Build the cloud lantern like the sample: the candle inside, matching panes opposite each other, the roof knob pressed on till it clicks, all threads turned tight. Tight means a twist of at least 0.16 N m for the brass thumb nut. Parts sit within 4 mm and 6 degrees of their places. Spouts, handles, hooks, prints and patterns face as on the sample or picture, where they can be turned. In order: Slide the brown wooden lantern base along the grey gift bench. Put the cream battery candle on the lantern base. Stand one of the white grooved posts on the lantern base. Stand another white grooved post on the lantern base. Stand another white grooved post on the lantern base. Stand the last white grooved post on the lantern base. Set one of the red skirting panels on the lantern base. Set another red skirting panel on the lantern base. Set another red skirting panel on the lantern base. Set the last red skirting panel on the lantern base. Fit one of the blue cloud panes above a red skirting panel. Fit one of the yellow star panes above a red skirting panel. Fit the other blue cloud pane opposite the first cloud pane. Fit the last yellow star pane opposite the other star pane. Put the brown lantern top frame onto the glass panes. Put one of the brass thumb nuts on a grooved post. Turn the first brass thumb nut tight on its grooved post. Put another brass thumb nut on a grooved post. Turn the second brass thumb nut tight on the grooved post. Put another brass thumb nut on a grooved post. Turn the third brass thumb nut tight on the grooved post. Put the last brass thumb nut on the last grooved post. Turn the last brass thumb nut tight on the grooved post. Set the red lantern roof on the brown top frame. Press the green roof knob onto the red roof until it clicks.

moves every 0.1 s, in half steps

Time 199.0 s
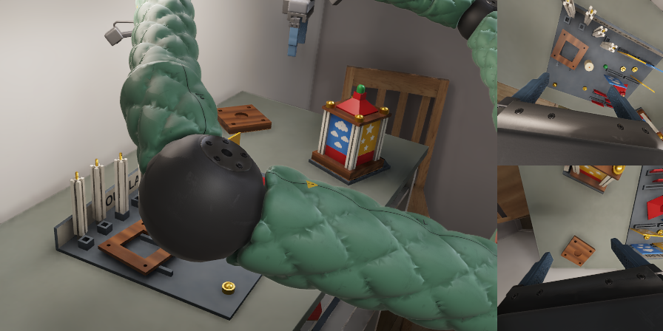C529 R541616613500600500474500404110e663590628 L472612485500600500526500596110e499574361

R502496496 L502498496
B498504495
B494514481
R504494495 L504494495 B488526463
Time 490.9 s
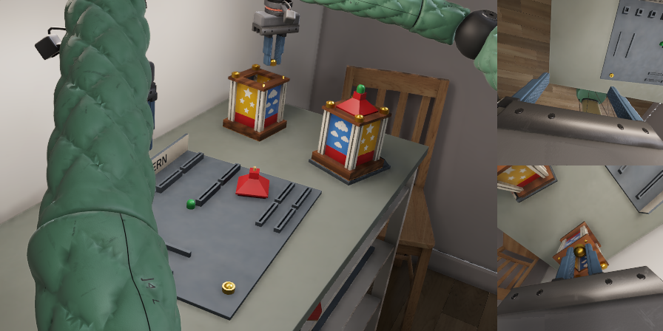C529 R527625610500600500415500447021e651591593 L466597415500600500552500585110e497586300

R528488549501462502500
R528490549500464500500
R528492549502464499500
R528500549502462499500
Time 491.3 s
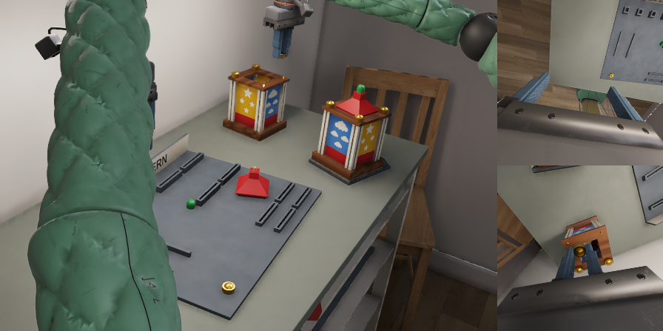C529 R533624621500600500434500425021e655592594 L466597415500600500552500585110e497586300

R526508545500464500500
R522518536500470500500
R517524525500476500500e494510502
R508524512500486500500
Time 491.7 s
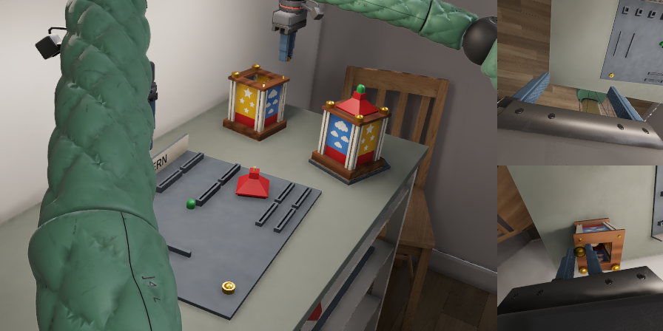C529 R537629629500600500451500413021e657594595 L466597415500600500552500585110e497585300

R504518502
R502508496501498502500
hold
R501496497500500500500
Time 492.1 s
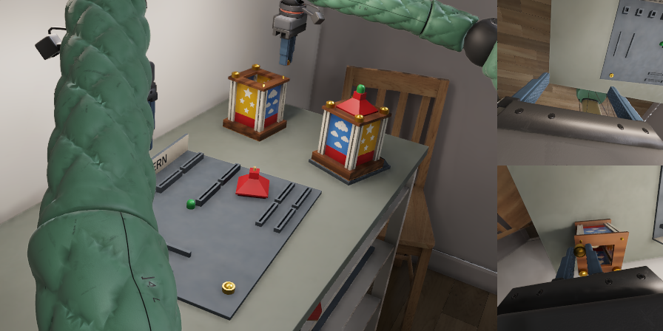C529 R537631629499600500452500412021e659595595 L466597415500600500552500585110e497585300

hold
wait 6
R502496496
hold
R501496497
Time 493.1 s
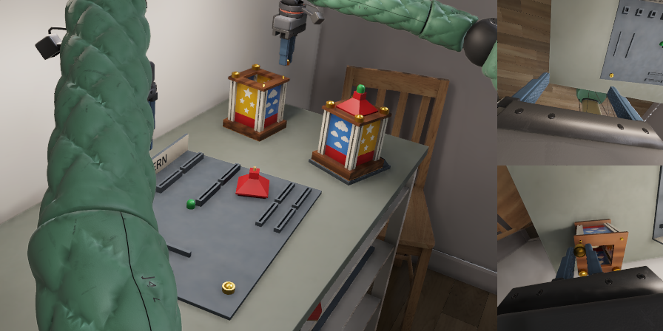C529 R537631629500600500452500412021e658595595 L466597415500600500552500585110e497585300

R501496497
hold
hold
R502502499
R502512499
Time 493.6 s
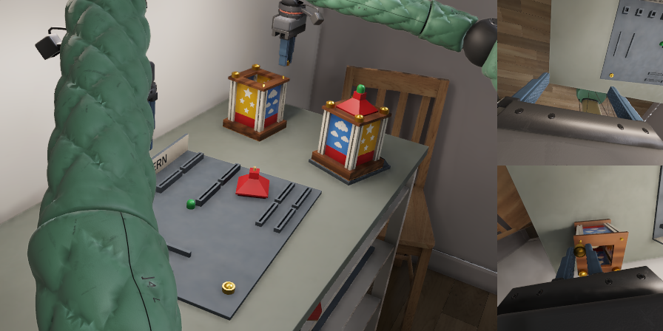C529 R536632629500600500452500412021e658596595 L466597415500600500552500585110e497585300

R501524497
R499530498
R499528498
R500520500
